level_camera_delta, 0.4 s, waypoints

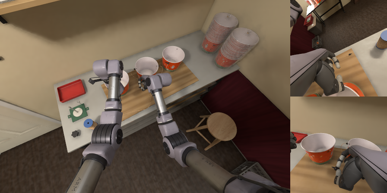R -28 707 395, -40 89 -22, -30 9 95, 0, tips 15 36 108, 22 55 110, 5 46 62, -12 43 56, -28 41 51. L -193 674 336, -23 93 30, -61 -38 70, 9, tips 15 -29 108, 22 -63 109, 5 -43 74, -11 -40 66, -27 -38 59. Base. Camera 859, 0 91 42, 100 0 0

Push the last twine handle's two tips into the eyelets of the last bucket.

R498501498500500500500t502510495i499487491m500500500r500500500l500500500 L498500499500500500499t500500499i500500500m500500499r500500500l500500500 B516444500
